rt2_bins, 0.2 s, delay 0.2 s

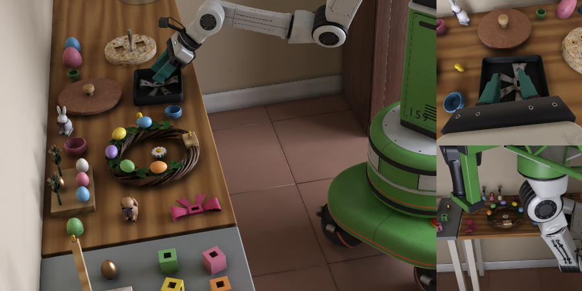R 629 -499 62, 53 -49 -69, -60 -80 10, 40. Base. Camera 1746 916 1117, -55 -59 -60, -69 72 -7

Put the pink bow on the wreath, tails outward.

0 152 161 135 108 164 171 146 128 128 128
